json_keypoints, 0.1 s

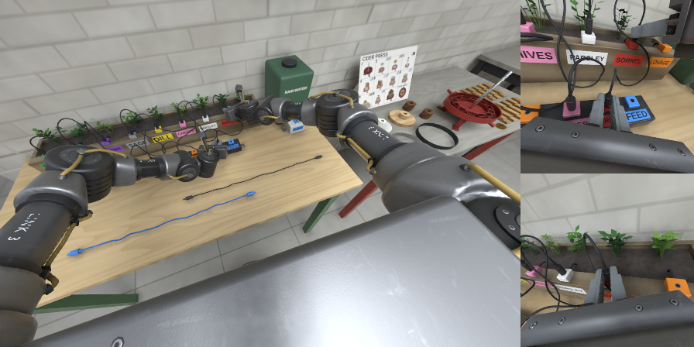R 823 -90 135, 84 35 -42, 39 -92 0, 12. L 702 -8 57, 87 -27 -42, -30 -95 0, 12. Base. Camera 106 -21 634, 54 -17 -82, -31 -95 0
{"right": {"points": [722.9, -132.9, 185.7, 816.9, -75.7, 135.3, 829.4, -105.3, 135.2]}, "left": {"points": [597.9, 24.3, 106.6, 697.3, -23.5, 56.8, 706.9, 7.1, 56.8]}, "base": [0.0, 0.0, 0.000]}

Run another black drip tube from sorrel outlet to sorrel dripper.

{"right": {"points": [726.2, -134.7, 173.5, 821.0, -82.9, 120.4, 829.0, -101.3, 120.4]}, "left": {"points": [600.5, 24.1, 97.6, 700.5, -17.2, 44.9, 706.5, 2.0, 45.0]}}
